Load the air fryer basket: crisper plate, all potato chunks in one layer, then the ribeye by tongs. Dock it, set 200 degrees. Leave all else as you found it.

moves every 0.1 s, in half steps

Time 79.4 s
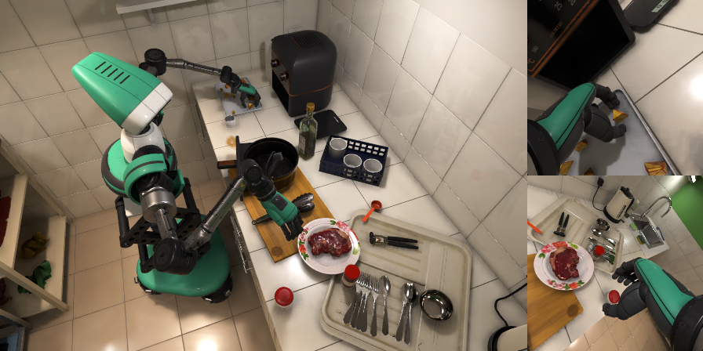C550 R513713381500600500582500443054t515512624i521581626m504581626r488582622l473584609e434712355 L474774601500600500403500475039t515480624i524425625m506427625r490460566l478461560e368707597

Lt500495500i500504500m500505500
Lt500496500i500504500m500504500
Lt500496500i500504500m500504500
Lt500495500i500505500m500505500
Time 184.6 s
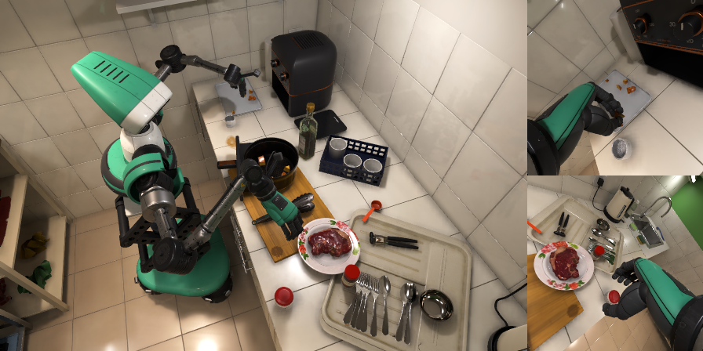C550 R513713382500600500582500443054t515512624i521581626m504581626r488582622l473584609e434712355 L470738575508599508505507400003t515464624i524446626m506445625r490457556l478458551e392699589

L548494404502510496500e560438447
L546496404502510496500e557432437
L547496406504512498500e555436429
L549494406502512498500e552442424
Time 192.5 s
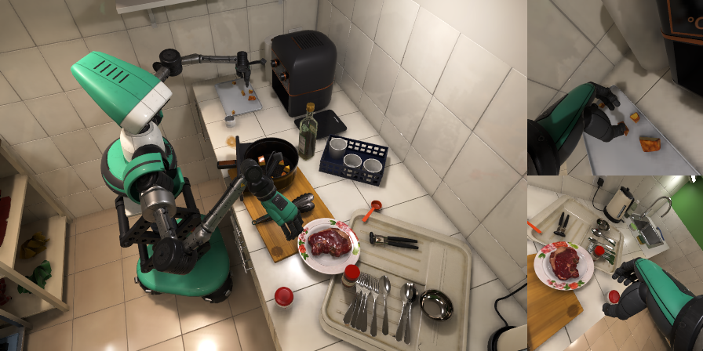C550 R513713382500600500582500443054t515512624i521581626m504581626r488582622l473584609e434711355 L469761633499600500508500400035t515478624i523429625m506428625r490460566l478460559e387705593

hold
hold
L502504500502494494500
L504510500503488488500
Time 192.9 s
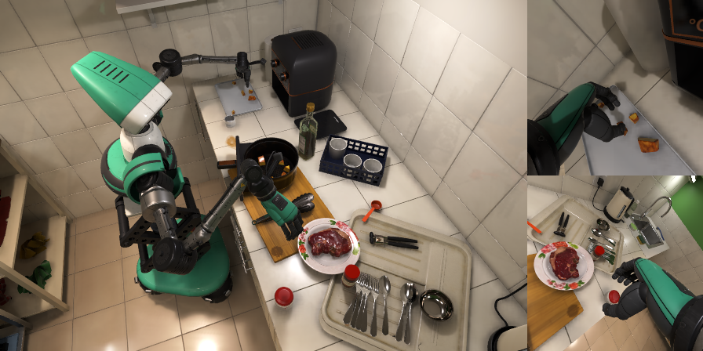C550 R513713382500600500582500443054t515512624i521581626m504581626r488582622l473584609e434711355 L470761633501600500510500400035t515478624i523429625m506428625r490460566l478460559e387705593

L506518500503482482500
L508524499504478478500
L508534497504478476500
L508540497504482478500e498508502
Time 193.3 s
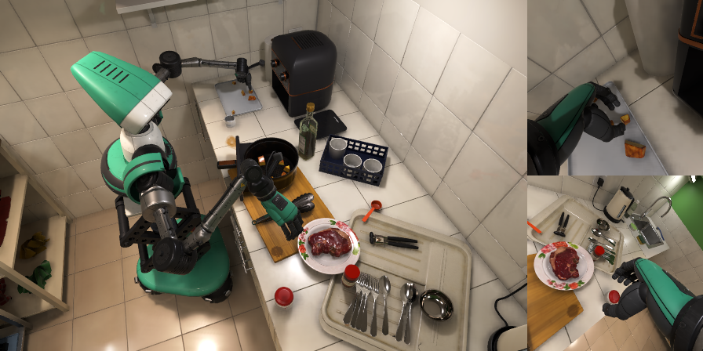C550 R513713382500600500582500443054t515512624i521581626m504581626r488582622l473584609e434711355 L472767633518598505526500403035t515478624i523429625m506428625r490460566l478460559e386708593

L504544498503488488500e502510500
L502540498
L500528500
hold
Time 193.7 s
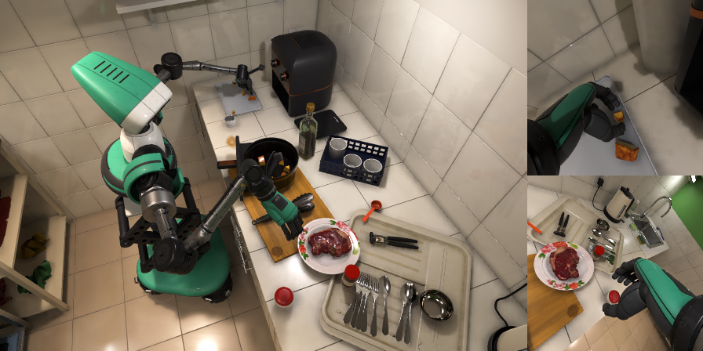C550 R513713381500600500582500443054t515512624i521581626m504581626r488582622l473584609e434712355 L473774633521598507529501404034t515478624i523429625m506429624r490460566l478460559e387710593

Lm500499501
Lm500498501
Lt500498500i500501500m500501501
Lt500496500i500504500m500504500
L500502500
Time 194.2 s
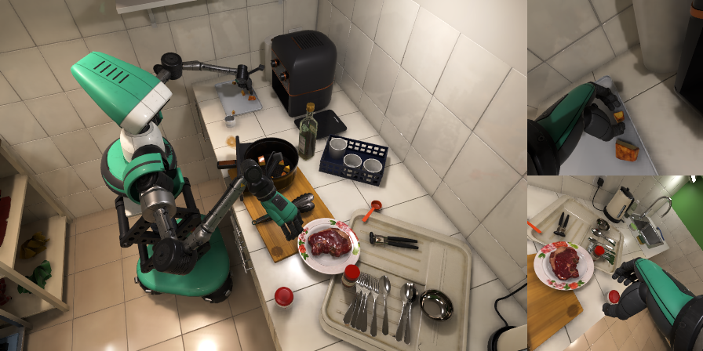C550 R513713381500600500582500443054t515512624i521581626m504581626r488582622l473584609e434712355 L472774633521598507529501404030t515476624i523431625m506431625r490460566l478460559e387710593

Lt500496500i500504500m500504500
Lt500497500i500504500m500504500
Lt500497500i500504500m500503501
Lt500497500i500504500m500503501
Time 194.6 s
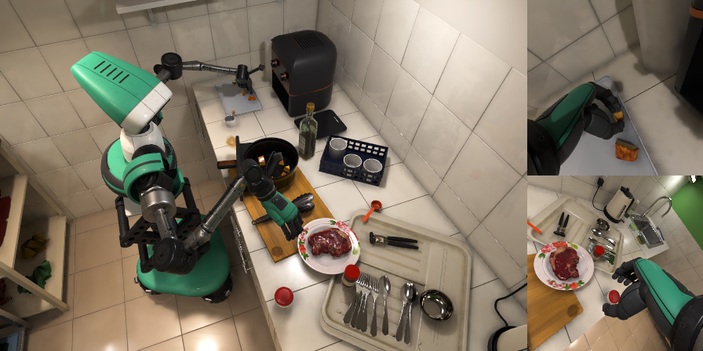C550 R513713381500600500582500443054t515512624i521581626m504581626r488582622l473584609e434712355 L473773633521598507529501404022t515472624i523436625m506435625r490460566l478460559e387710593

Lt500497500i500504500m500503501
Lt500496500i500504500m500504500
Li500504500m500505500
Lt500496500i500504500m500504500
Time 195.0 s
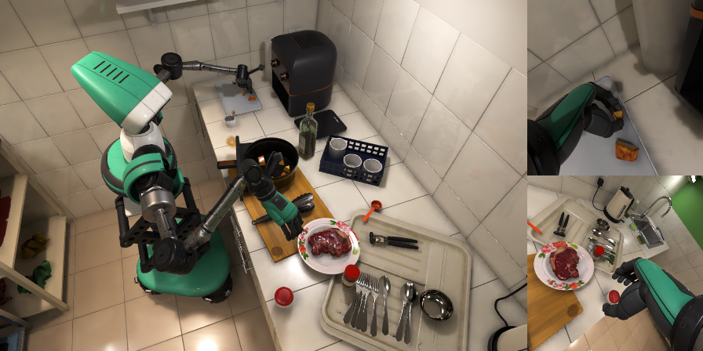C550 R513713382500600500582500443054t515512624i521581626m504581626r488582622l473584609e434712355 L473773633521598507529501404015t515469624i523440625m506438625r490460566l478460559e387710593

Lt500501500i501500500m500499500
Lt500496499i500501500m500500499r500500499
Lt501491498i499503499m500503499r500500497l501500498
Lt501488497i499505498m499504499
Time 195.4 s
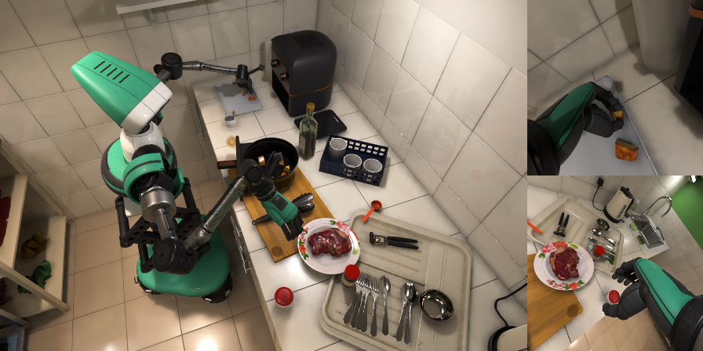C550 R513713381500600500582500443054t515512624i521581626m504581626r488582622l473584609e434712355 L473774633521598507529501404013t515468624i524440626m507439624r490459564l479460558e387710593

Lt501490497r500500497l501500497
Lt501490497i499506498m499506499r500500497
Lr500500497l500500498
Lr500500497l500500498
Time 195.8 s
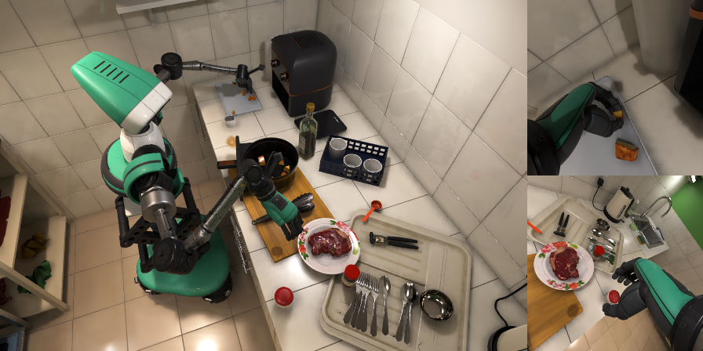C550 R513713382500600500582500443054t515512624i521581626m504581626r488582622l473584609e434712355 L473773633521598507529501404012t515467624i524440625m506439625r490460561l479460555e387710593

Lm500505498r500500497l500500498
hold
Lt501489497r500499498l500499498
L500500498
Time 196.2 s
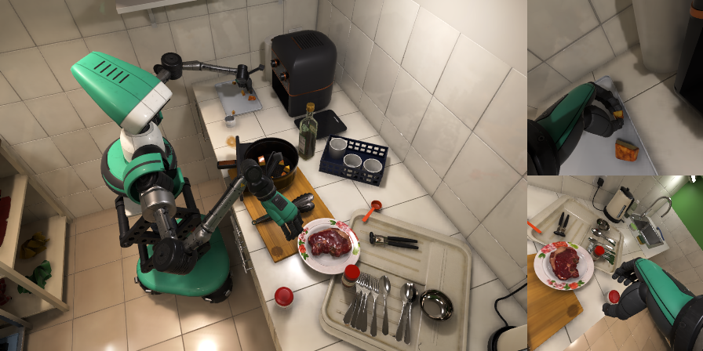C550 R513713382500600500582500443054t515512624i521581626m504581626r488582622l473584609e434712355 L473774633521598507529501404012t515467624i524441625m506440625r491460558l479460553e387710593

L500482498
L500460500r499499499l500499499
L500438502t501493498i499504499m500503499
L500432500r499499499
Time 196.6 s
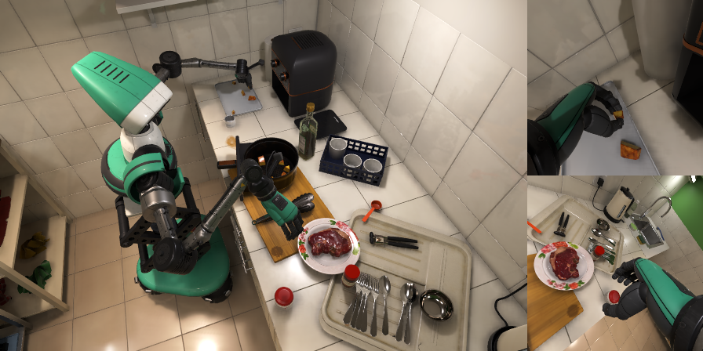C550 R513713382500600500582500443054t515512624i521581626m504581626r488582622l473584609e434712355 L473764633521598507529500404013t515467624i523440625m506439625r490458557l478458552e386708593

L500438500r500499499
L500454500e498482498
L500476500e498486498
hold
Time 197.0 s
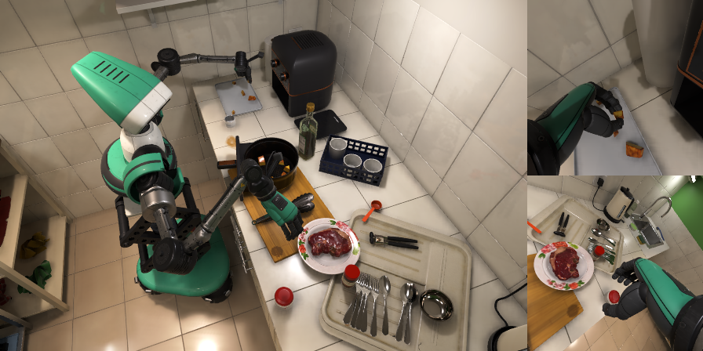C550 R513713382500600500582500443054t515512624i521581626m504581626r488582622l473584609e434712355 L473756633521598507529500404013t515468624i523440625m506439625r490458556l478458551e385705593

L500500500
hold
L500496500
L500478500
L500454496
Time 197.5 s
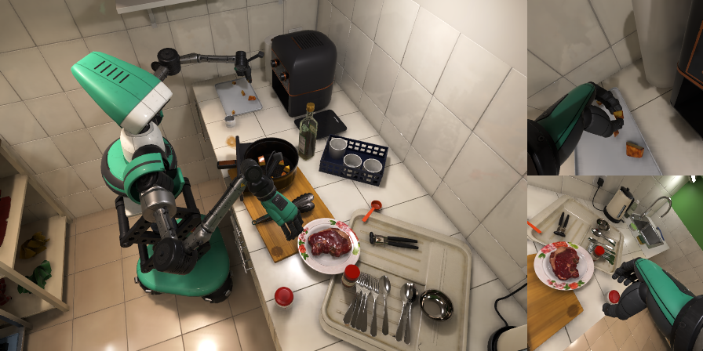C550 R513713382500600500582500443054t515512624i521581626m504581626r488582622l473584609e434712355 L473755633521598507529500404013t515468624i523440625m506439625r490458556l478458551e385704593

L505432482500502500500
L509424463502504502500
L517442432504508504500e511472489
L523468408504512506500e517478489
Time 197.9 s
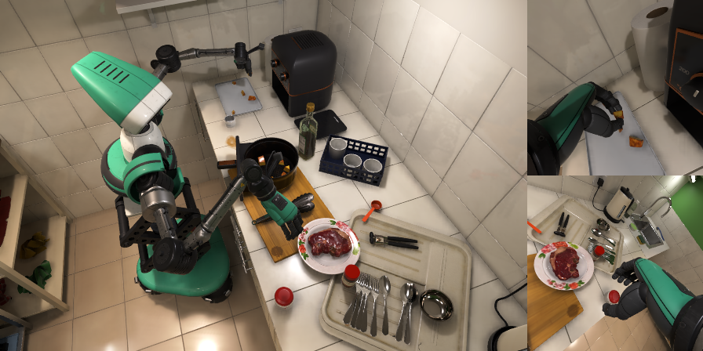C550 R513713382500600500582500443054t515512624i521581626m504581626r488582622l473584609e434712355 L475741625520598507526502404013t515468624i523440625m506439625r490458556l478458551e386699592

L526486398504512506500t500491497i500505498m500504498e523482486
L528492393504512506500t500490497i499506498m500505498
L526494394506512506500t500491498i499505499m500504499
L526496394504512506500t501490497
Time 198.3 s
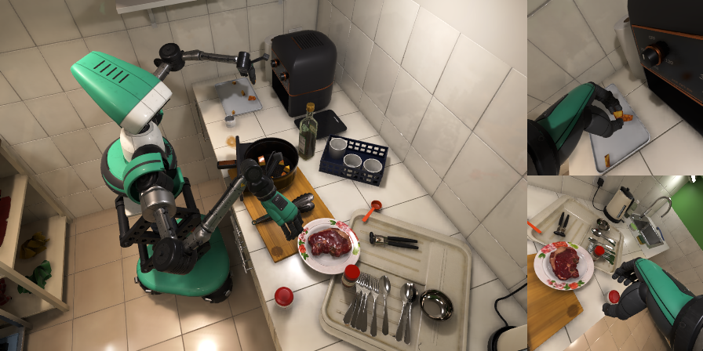C550 R513713382500600500582500443054t515512624i521581626m504581626r488582622l473584609e434711355 L480739603517598510517507402012t514468624i523441625m507439625r490458556l478458551e393696589

L526496394504512506500t501489497i499505498m499505498e546482470
L528496393504512506500t501491497
L528494393504512506500t501493498i500504498m500504498
L526496394504512506500i500504499e551488458
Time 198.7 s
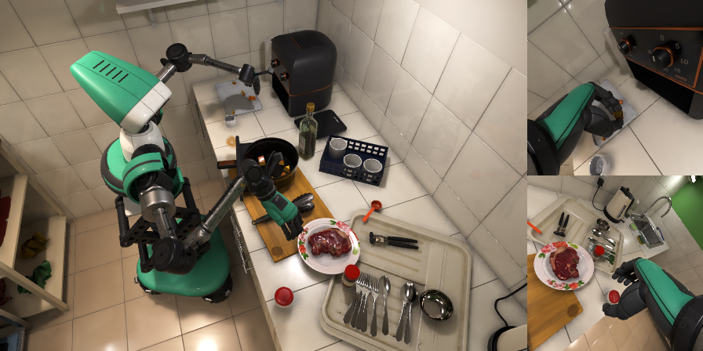C550 R513713382500600500582500443054t515512624i521581626m504581626r488582622l473584609e434711355 L486738580514598512508511401012t514468624i523441625m506440625r490458556l478458551e403693582

L526496394504512506500m500503499e548466446
L526496394504512506500e547454434
L528492393504512504500e546450424
L526496394506512506500t501491497m500504498e546466422
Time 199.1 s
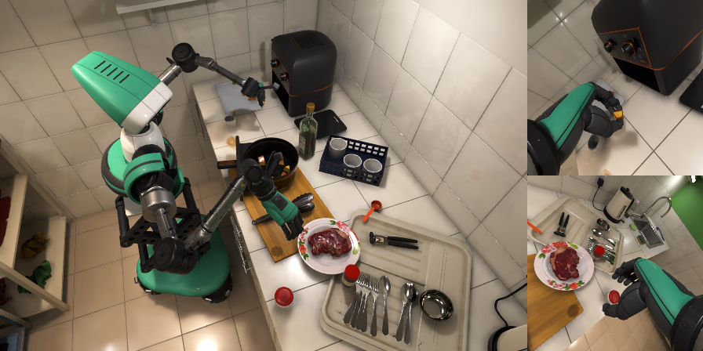C550 R513713382500600500582500443054t515512624i521581626m504581626r488582622l473584609e434712355 L492737558512598515499515401013t515468624i524441625m506439625r490458556l478458551e414685568

L526492394506512506500t501492498e544482424
L526496394504512506500t501491497i499505498e544496424
L528496393504512506500t502490497m500505498e542502420
L528496393504514504500t502489497e540508419
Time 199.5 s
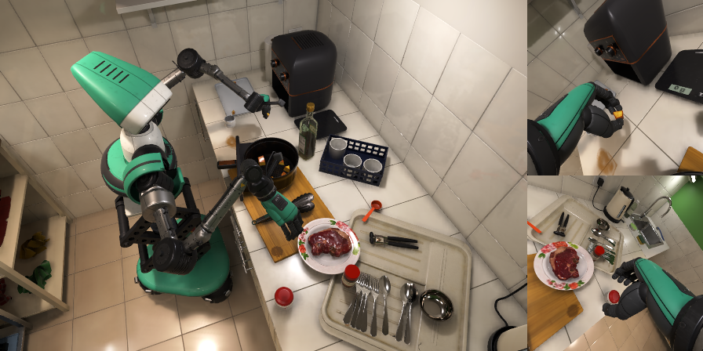C550 R513713382500600500582500443054t515512624i521581626m504581626r488582622l473584609e434711355 L498736535509598518490519402012t515468624i524441625m507439625r490458556l478458551e423683551

L525496392504514504500e538522421
L526496394504512504500e538538421
L528494393504512504500t501491498e535548415
L526500396504512504500t501489497i499506498e529548407
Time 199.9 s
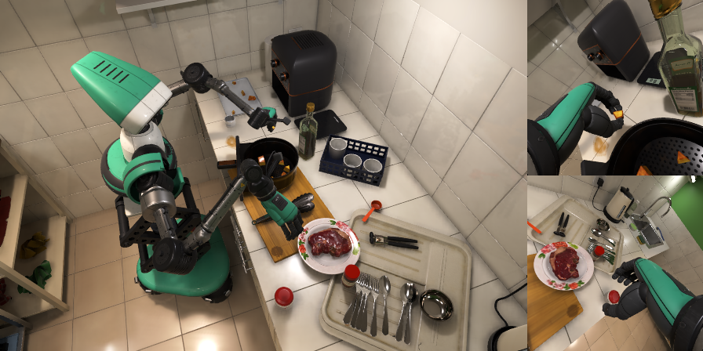C550 R513713382500600500582500443054t515512624i521581626m504581626r488582622l473584609e434712355 L504735512507598521480522404012t515468624i524441625m507439625r490458556l478458551e431690533

Re500500500 L523522406504512504500e519550412
L520544422504510502500e514552421
L510570451e510554453
L504582480e509556485
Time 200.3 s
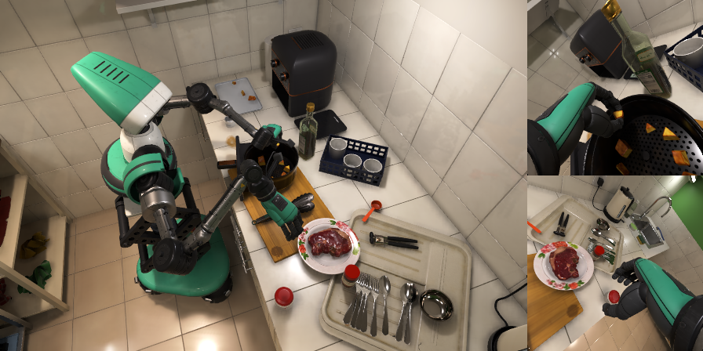C550 R513713381500600500582500443054t515512624i521581626m504581626r488582622l473584609e434712355 L508744496506597523474524407012t515468624i524441625m507439625r490458556l478458551e434701517

L502588498500502498500t501491498i499505499e508562505
L500584500t501493498i499504499m499504499e506562506
L498568500e502548504
L498550500500500500500
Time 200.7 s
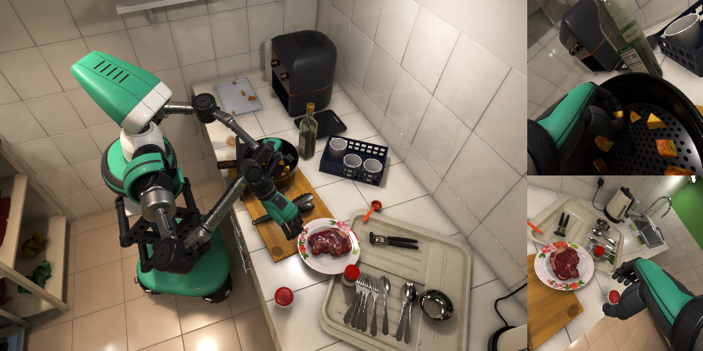C550 R513713382500600500582500443054t515512624i521581626m504581626r488582622l473584609e434711355 L508761496506597523473524407013t515468624i524441625m506440625r490458556l478458551e436713518

L500526500m500503499
hold
hold
hold
hold
